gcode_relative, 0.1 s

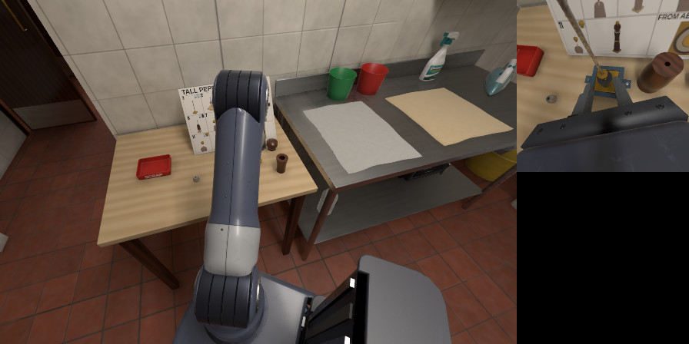R 317 -529 98, 62 -35 -70, -50 -87 0, 38. Camera -32 78 745, 23 -62 -75, -93 -35 0

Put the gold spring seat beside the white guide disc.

G91 G1 X3.4 Y-2.1 Z-2.2
